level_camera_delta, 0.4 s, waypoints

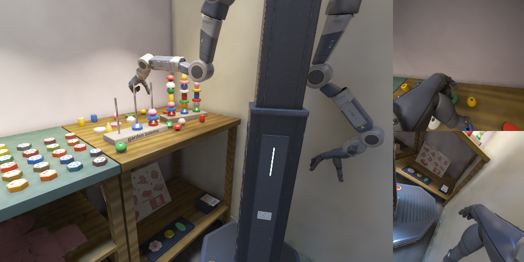R 580 466 800, 0 100 0, -62 0 78, 96, tips 15 -12 123, 21 106 124, 4 106 125, -13 107 122, -28 104 102. L -323 179 1217, 14 85 50, 96 0 -27, 50, tips 15 -2 124, 15 -91 126, 6 -43 74, -10 -40 66, -22 -39 59. Base. Camera 1172, 0 32 95, 100 -1 0

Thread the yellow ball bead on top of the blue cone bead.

R500500500 L484598563501501500501t500500500i500499500m500500499r500500500l500500500 B500500500
